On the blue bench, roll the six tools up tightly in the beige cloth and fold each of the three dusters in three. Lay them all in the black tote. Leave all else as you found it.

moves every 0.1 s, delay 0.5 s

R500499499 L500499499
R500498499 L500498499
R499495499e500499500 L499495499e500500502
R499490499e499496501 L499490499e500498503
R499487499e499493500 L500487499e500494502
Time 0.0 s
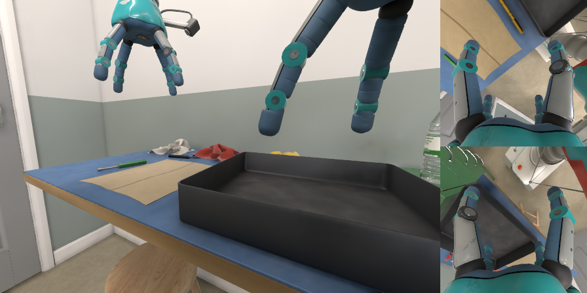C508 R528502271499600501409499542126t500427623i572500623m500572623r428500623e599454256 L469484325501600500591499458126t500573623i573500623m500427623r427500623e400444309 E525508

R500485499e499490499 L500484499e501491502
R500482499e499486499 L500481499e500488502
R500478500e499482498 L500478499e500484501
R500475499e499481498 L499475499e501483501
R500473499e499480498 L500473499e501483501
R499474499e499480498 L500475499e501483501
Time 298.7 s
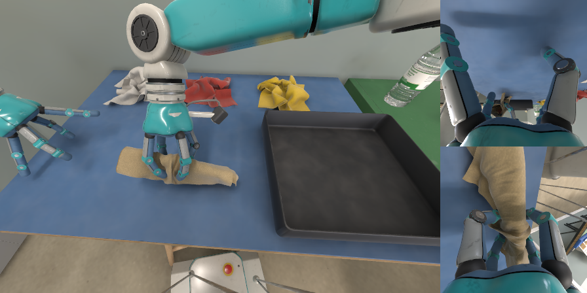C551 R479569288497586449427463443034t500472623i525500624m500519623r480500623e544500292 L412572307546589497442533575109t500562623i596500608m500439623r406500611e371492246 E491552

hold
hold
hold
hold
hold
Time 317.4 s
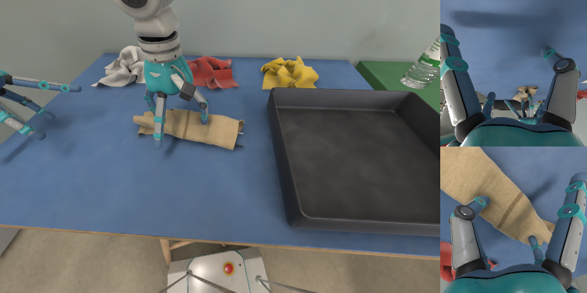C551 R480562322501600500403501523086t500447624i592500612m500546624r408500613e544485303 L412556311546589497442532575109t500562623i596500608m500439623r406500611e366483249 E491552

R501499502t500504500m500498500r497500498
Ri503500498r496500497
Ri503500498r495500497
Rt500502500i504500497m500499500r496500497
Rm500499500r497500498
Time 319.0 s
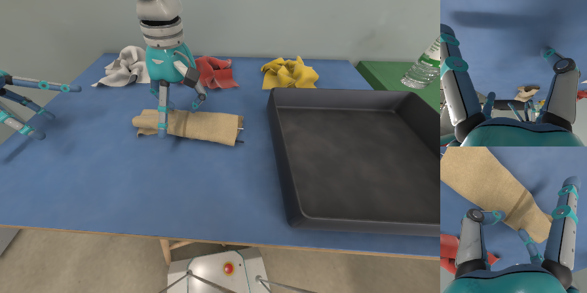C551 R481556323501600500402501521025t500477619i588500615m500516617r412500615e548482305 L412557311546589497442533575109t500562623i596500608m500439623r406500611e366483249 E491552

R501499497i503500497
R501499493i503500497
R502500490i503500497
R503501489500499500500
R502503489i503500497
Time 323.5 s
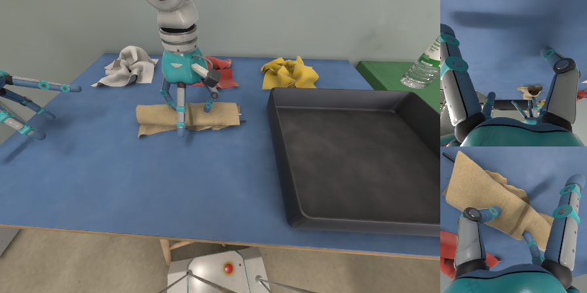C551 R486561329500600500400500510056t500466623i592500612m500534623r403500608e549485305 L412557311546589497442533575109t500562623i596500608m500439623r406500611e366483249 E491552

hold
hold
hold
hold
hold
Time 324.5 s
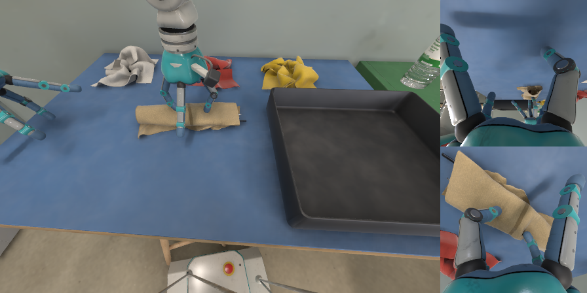C551 R485561329500600500400500510056t500465623i592500612m500534623r403500608e549485305 L412557311546589497442533575109t500562623i596500608m500439623r406500611e366483249 E491552

hold
hold
hold
hold
hold
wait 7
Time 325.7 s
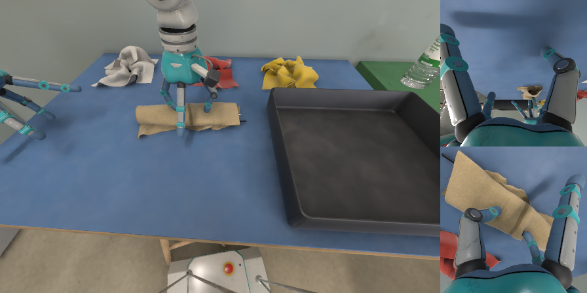C551 R486561329500600500400500510056t500465623i592500612m500534623r403500608e549485305 L412557311546589497442533575109t500562623i596500608m500439623r406500611e366483249 E491552

hold
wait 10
Rt500500499
hold
hold
Rt500500501
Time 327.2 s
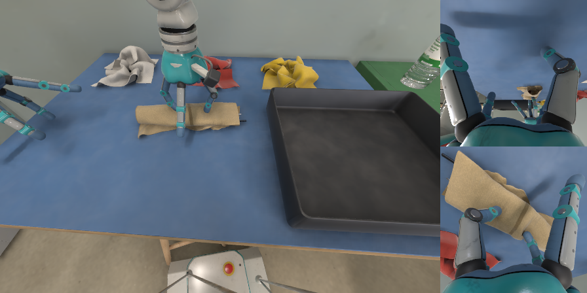C551 R486561329500600500400500510056t500465623i592500612m500534623r403500608e549485305 L412557311546589497442533575109t500562623i596500608m500439623r406500611e366483249 E491552

Rt500500501
hold
R501499501500499500500
R501498504
R500498506500498500500
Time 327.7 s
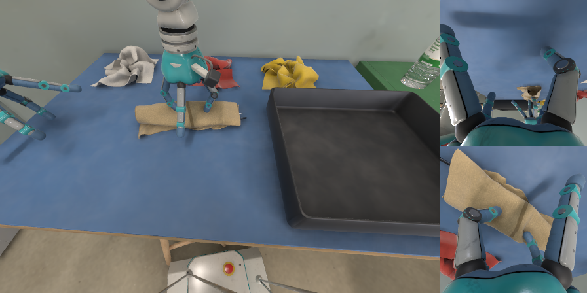C551 R483562331500600500400500508056t500465623i592500612m500534623r403500608e547486308 L410557312546589497441533574109t500562623i596500608m500439623r406500611e364484249 E491552

R500498507
R500498507500498500500
R501499507
R501499507500499501500
R500499507
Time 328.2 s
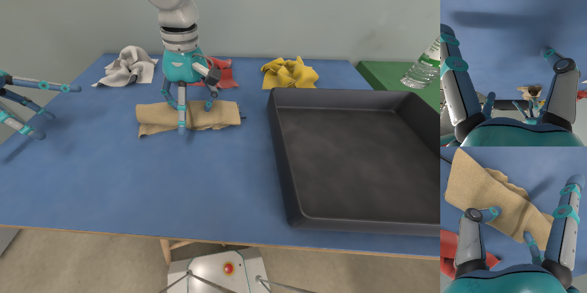C551 R486561330500600500400500508056t500465623i592500612m500534623r403500608e549485305 L412557311546589497442533575109t500562623i596500608m500439623r406500611e366483249 E491552

R500499507
R500500506
R500500507
R501500507
R501499507
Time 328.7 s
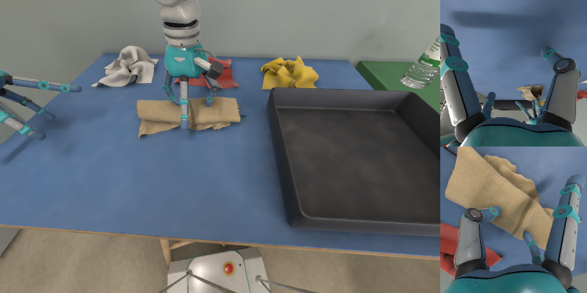C551 R486561335500600500400500506056t500465623i592500612m500534623r403500608e547485304 L412557311546589497442533575109t500562623i596500608m500439623r406500611e366483249 E491552

R500499506
R500499505
R500499505
R500499504
R500499502
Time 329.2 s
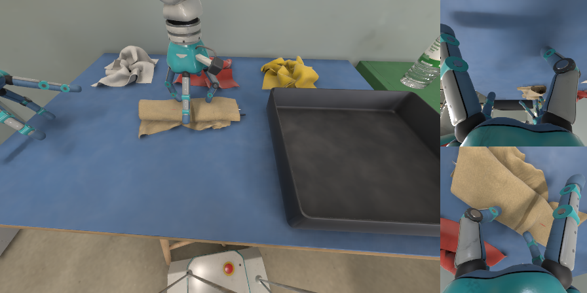C551 R486561339500600500400500505056t500465623i592500612m500534623r403500608e545486303 L412557311546589497442533575109t500562623i596500608m500439623r406500611e366483249 E491552

hold
hold
R500491498500496500500
R500484496500493500500
R501479492500490500500e510485509
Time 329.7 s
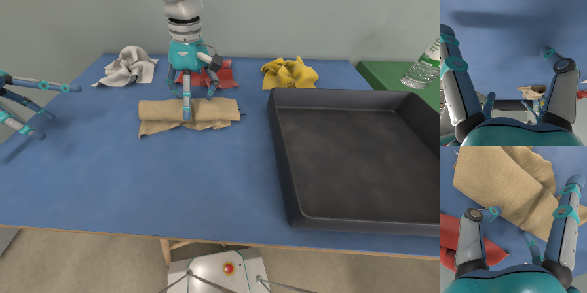C551 R486562342500600500400500506056t500465623i592500612m500534623r403500608e543486302 L412557311546589497442533575109t500562623i596500608m500439623r406500611e366483249 E491552

R502479489501486500500
R501485491502484499500
R501493493502484499500
R500496494502483499500
R501497494502483499500
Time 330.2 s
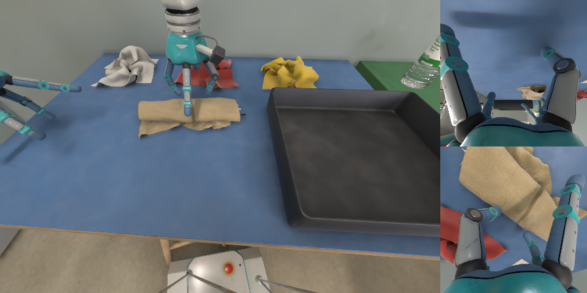C551 R483557342500600500400500495056t500465623i592500612m500534623r403500608e543483307 L410557312546589497441533574109t500562623i596500608m500439623r406500611e364484249 E491552

R501497493502483499500
R501498493503483499500
R501498492503484499500
R501498492502484499500
R501498492502483499500
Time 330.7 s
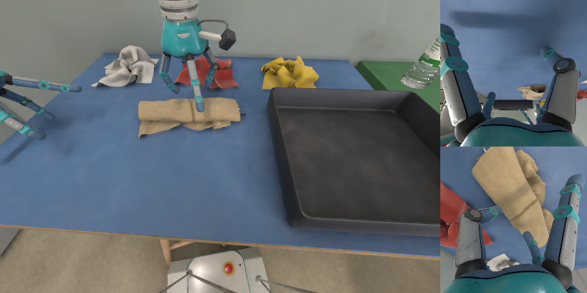C551 R483553338501600504407503464056t500465623i592500612m500534623r403500608e546479309 L410557312546589497441533574109t500562623i596500608m500439623r406500611e364484249 E491552

R501498492502483499500
R501498492503483499500e502494502
R501498493503483499500
R501498493502484499500
R501499493502484498500
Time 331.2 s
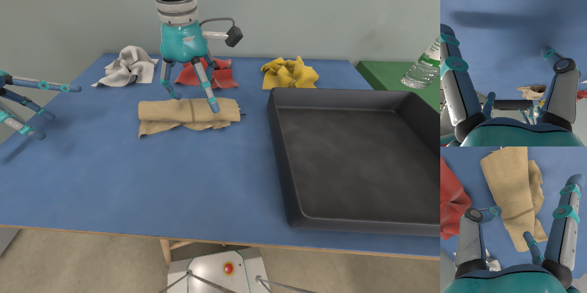C551 R487552332502600509423507437056t500465623i592500612m500534623r403500608e552477307 L412557311546589497442533575109t500562623i596500608m500439623r406500611e366483249 E491552

R501500493503484498500
R501500491504484498500
R501501489505484497500
R501503488505484497500
R501504488505484497500
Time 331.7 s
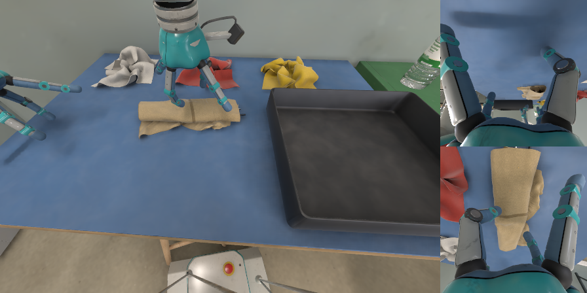C551 R487552329501599514450513415056t500465623i592500612m500534623r403500608e553475308 L412557311546589497442533575109t500562623i596500608m500439623r406500611e366483249 E491552

R501504490505485496500
R501504491505486496500
R501503491504487497500
R501502493503490498500
R501501496502493499500
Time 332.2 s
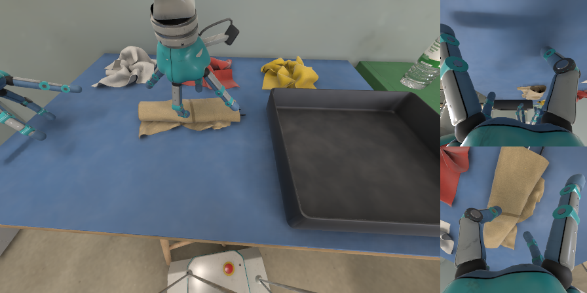C551 R488554323501597523479523405056t500465623i592500612m500534623r403500608e554474308 L412557311546589497442533575109t500562623i596500608m500439623r406500611e366483249 E491552

R500500497
R500499499501499500500
hold
hold
Rt500490500i503500497m500494500
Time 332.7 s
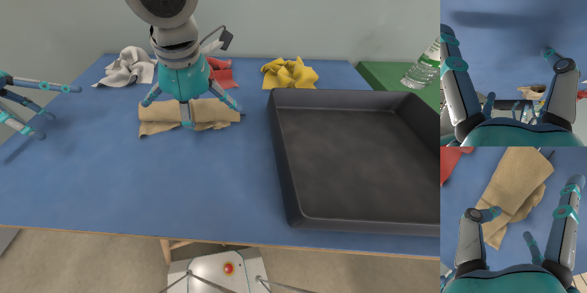C551 R488556320500596529498529404056t500465623i592500612m500534623r403500608e552474308 L412557311546589497442533575109t500562623i596500608m500439623r406500611e366483249 E491552

Rt500485500i496500503m500496501r508500507
Rt500485500i497500503m500496501
Rt500485499i492500506m500496501r508500507
Rt500485498i491500506m500496501r509500506
Rt500485497i491500506m500496501r509500506
Rt500485496i491500505m500496501r509500505
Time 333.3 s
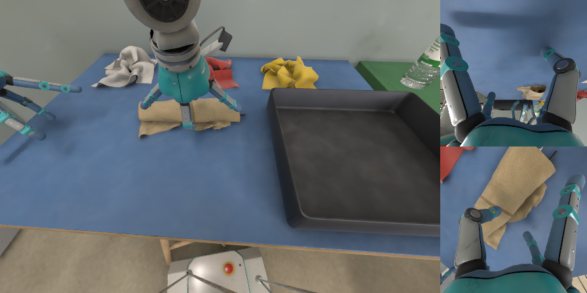C551 R488556320500595530499530405059t500461624i592500612m500532623r404500608e552474308 L412557311546589497442533575109t500562623i596500608m500439623r406500611e366483249 E491552

Rt500487496m500496501r509500505
Rt500490497i495500502m500496501r509500505
Rt500493498i495500502m500495500r510500504
Rt500495499i495500502m500494500r508500504
Rt500496499i494500502m500494499r505500502
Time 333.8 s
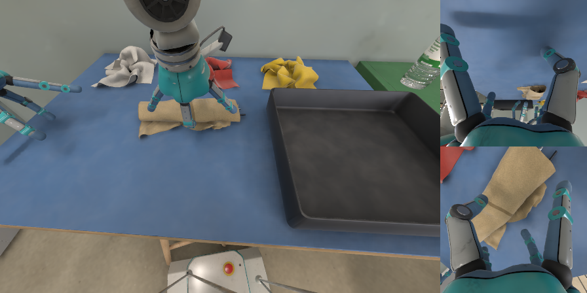C551 R488556320500595530499530405077t500437621i580500621m500527625r417500618e552474308 L412557311546589497442533575109t500562623i596500608m500439623r406500611e366483249 E491552

Rt500496499i495500502m500493499r505500501
R500500499t500496498i495500501m500493498r502500500
R500503499t500496498i496500501m500493498r502500500
R500506499t500496498i497500501m500494498r504500501
R500507500i496500501r505500501
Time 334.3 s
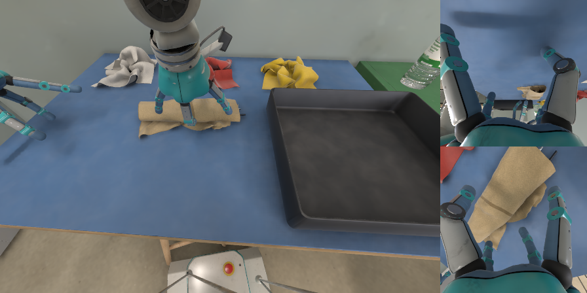C551 R488556320500595530499530405085t500423617i572500624m500521626r429500625e552474308 L412557311546589497442533575109t500562623i596500608m500439623r406500611e366483249 E491552

R500506500r505500501
R500506499t500498500r504500501
R500505499i498500500r504500500
R500503499t500498499i498500500
Rt500496498i497500500r503500500
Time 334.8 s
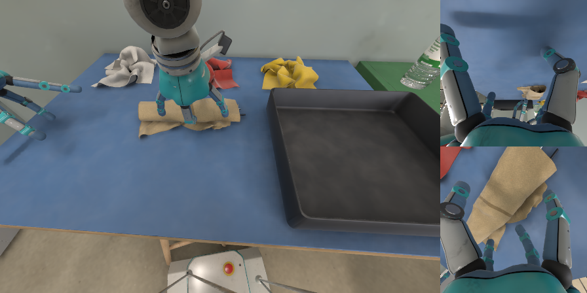C551 R488559320500595530499530405082t500416615i565500626m500511623r436500626e552475308 L412557311546589497442533575109t500562623i596500608m500439623r406500611e366483249 E491552

Ri497500500r504500500
Ri497500500r504500500
Rt500497498i497500500r504500500
Rt500497498i497500500r504500500
Rt500497498i497500500r504500500
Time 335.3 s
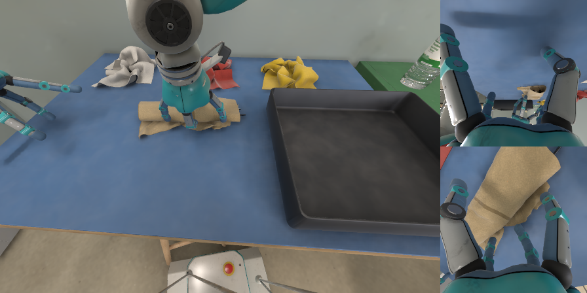C551 R488562320500595530499530405083t500414614i561500627m500510623r441500627e552477307 L412557311546589497442533575109t500562623i596500608m500439623r406500611e366483249 E491552

Rt500497499i497500500r504500500
Rt500498499i497500500r503500500
Rt500496497i497500500r503500499
Rt500494494i497500500r503500499
Rt500495495i497500500r503500499
Rt500496496r503500499
Rt500499499i498500499r504500499
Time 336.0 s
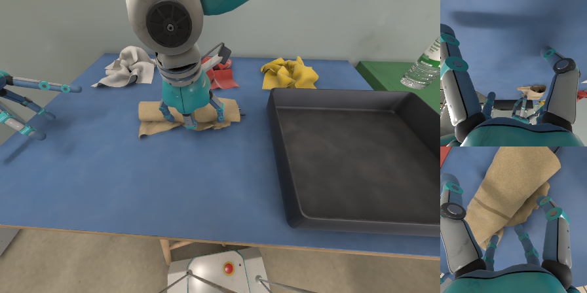C551 R488561320500595530499530405091t500406610i554500627m500510623r449500627e552477307 L412557311546589497442533575109t500562623i596500608m500439623r406500611e366483249 E491552

Rt500499499i498500499
Rt500499499i498500499r504500499
R501499499i497500499
R501500499i496500499r503500499
R500501499t500499499r503500499
R500502499t500499499i496500499e498498500
R500502499e498498500
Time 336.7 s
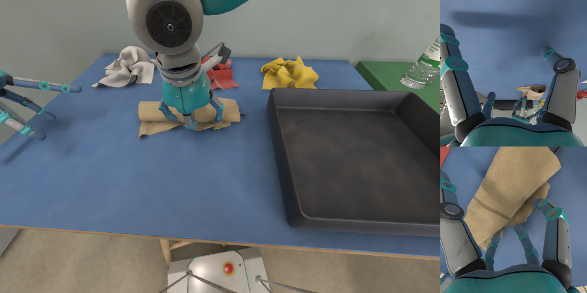C551 R488561320500595530499530405097t500400605i549500626m500510623r456500625e552477307 L412557311546589497442533575109t500562623i596500608m500439623r406500611e366483249 E491552

R501501499i496500499e499501500
R501502499i497500499
R501502499i497500499
R500502500
R500501501
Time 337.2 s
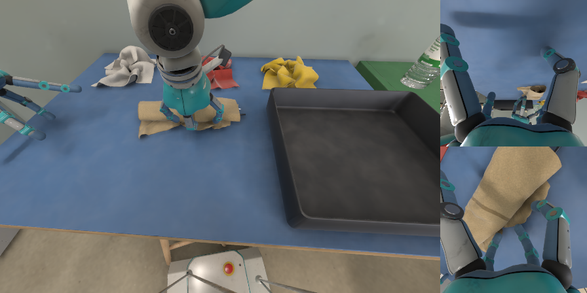C551 R488562320500595530499530405099t500399603i544500625m500510623r460500623e551477307 L412557311546589497442533575109t500562623i596500608m500439623r406500611e366483249 E491552

R500501501
R500501501
R500500501
hold
hold
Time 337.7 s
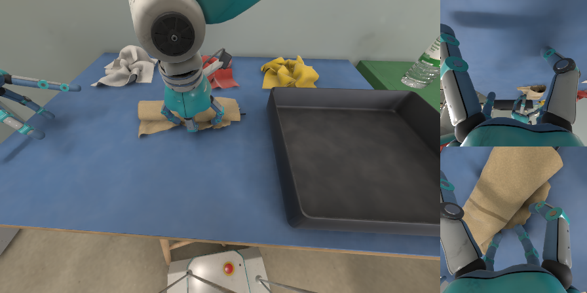C551 R488564320500595530499530405099t500398603i540500623m500510623r460500623e551478307 L412556311546589497442533575109t500562623i596500608m500439623r406500611e366483249 E491552

hold
R500498500
R500497501
R501497502
R501498502
R500498502
R500499502
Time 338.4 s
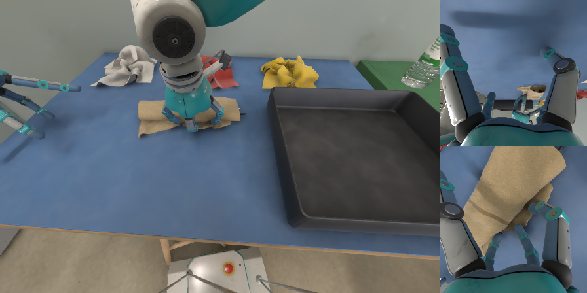C551 R488564321500595530499530405099t500398603i540500623m500510623r460500623e551478307 L412556311546589497442533575109t500562623i596500608m500439623r406500611e366483249 E491552

R501500501
R501501500
R500501500
hold
R500500499
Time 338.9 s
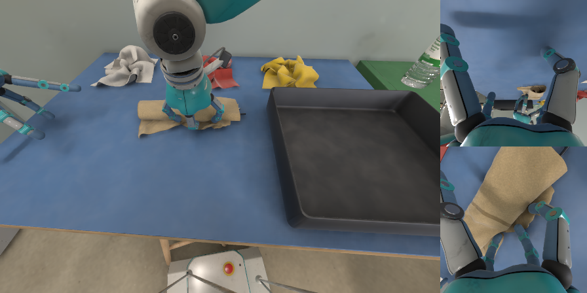C551 R488564322500595530499530405099t500398603i540500623m500510623r460500623e551478307 L412556311546589497442533575109t500562623i596500608m500439623r406500611e366483249 E491552

hold
hold
hold
hold
Rm500504500
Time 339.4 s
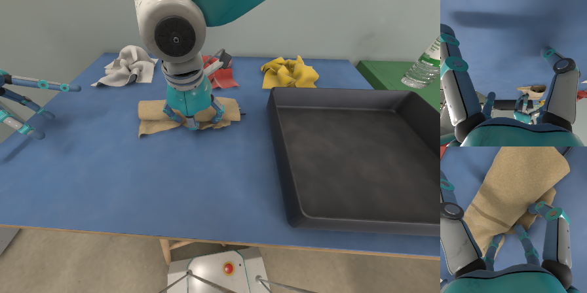C551 R488565323500595530499530405099t500398603i540500623m500510623r460500623e551478307 L412556311546589497442533575109t500562623i596500608m500439623r406500611e366483249 E491552

hold
Rm500504500
Rm500504500
Rm500504500
hold
Rm500504500
Rm500505500
Rm500506500
